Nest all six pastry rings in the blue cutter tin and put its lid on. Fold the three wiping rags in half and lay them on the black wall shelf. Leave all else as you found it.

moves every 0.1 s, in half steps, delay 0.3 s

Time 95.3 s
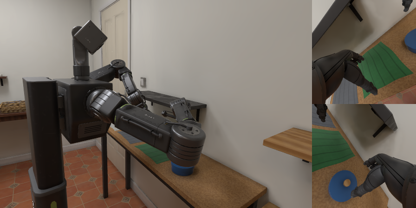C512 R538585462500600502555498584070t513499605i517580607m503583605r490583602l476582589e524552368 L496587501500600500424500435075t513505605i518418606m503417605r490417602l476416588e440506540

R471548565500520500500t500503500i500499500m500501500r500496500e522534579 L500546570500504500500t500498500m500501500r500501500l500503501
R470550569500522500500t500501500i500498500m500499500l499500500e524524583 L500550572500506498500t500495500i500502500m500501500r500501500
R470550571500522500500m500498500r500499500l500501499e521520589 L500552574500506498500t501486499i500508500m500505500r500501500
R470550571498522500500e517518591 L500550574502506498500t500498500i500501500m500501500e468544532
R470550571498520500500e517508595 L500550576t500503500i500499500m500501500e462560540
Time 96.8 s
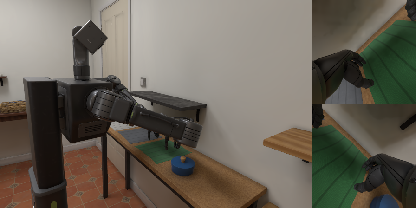C512 R527615498500600500581500559051t513508605i517571605m503571605r490571602l478570593e533559413 L500617537500600500419500442050t513492605i518429606m503429605r490428602l477427592e426532557

R500526500 L500520498
R500518500 L498516498
R500514500 L498512500
R498510500 L498512500
R498510498 L498510500
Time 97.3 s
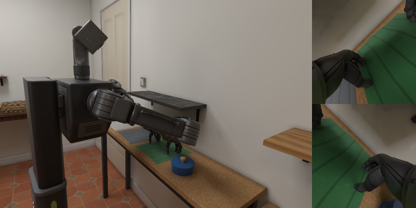C512 R529623500500600500581500558051t513508605i517571605m503571605r490571602l478570593e533560416 L502623538500600500419500442050t513492605i518429606m503429605r490428602l477427592e427538556

hold
hold
hold
R500502498500500500500t499502500i500497500m500497500r500497500 Lt500497500i500502500m500503500r500503500l500502500
Rt499505500i500495500m500495500r500495500l499501499 Lt500495500i500505500m500505500r500505500l500504500
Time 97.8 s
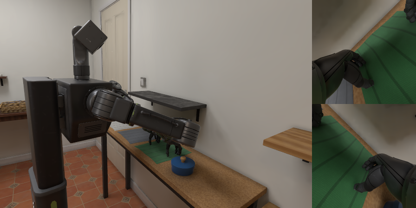C512 R529626500500600500581500558051t513508605i517571605m503571605r490571602l478570593e532561416 L502626538500600500419500442050t513492605i518429606m503429605r490428602l477427592e428540556

Rl499501499 Lr500505500
Ri500495500m500495500r500495500l499501499 Lm500505500r500505500l500503500
Rt500504500i500495500m500495500r500495500l499502498 Lt500495500i500505500m500505500r500505500l500503500
Rt500505500i500495500m500495500r500495500 Li500505500m500505500r500505500l500503500
Ri500495500m500495500r500495500l500507498 Li500505500m500505500r500505500l500503500
Rt500505500i500495500m500495500r500495500 Lt500495500i500506500m500505500r500505500l500503500
